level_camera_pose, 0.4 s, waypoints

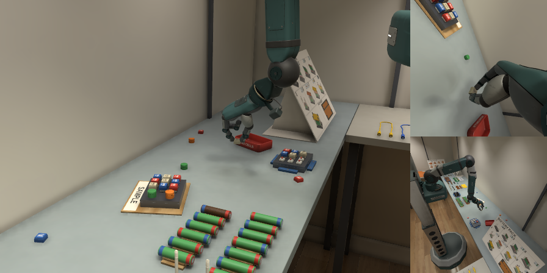R 91 338 1015, 8 92 37, -97 0 23, 4, tips 15 33 124, 15 61 125, 7 44 71. Base. Camera 426, 0 31 95, 100 -1 0
R523585504508592537403500523004t500500500i500500500m500500500 B500500500

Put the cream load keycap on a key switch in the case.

R551586503515592535408500540000t500503499i500497499
